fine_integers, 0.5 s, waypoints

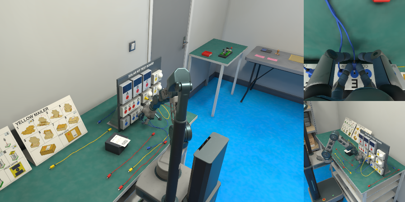R 506 -329 60, 50 2 -87, 59 73 35, 28, tips 0 -29 157, 28 0 158, 0 19 159, -18 0 159. Base. Camera -444 914 1214, 49 -69 -53, -80 -60 4
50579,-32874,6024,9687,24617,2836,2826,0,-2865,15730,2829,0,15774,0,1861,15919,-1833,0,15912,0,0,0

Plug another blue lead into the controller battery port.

52219,-32770,6243,9617,24431,2966,1332,0,-2903,15726,2808,0,15784,0,210,15130,-193,0,15113,-4,0,4
